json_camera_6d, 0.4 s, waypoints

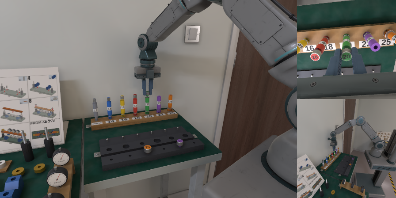R -5 -31 830, -1 94 35, 95 -10 30, 18. Base. Camera 392, 1 -94 -35
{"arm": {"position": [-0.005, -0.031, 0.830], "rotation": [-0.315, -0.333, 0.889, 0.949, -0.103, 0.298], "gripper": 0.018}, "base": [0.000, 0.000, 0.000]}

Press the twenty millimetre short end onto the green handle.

{"arm": {"position": [-0.006, -0.019, 0.834], "rotation": [-0.315, -0.332, 0.889, 0.949, -0.103, 0.298], "gripper": 0.000}, "base": [0.000, 0.000, 0.000]}
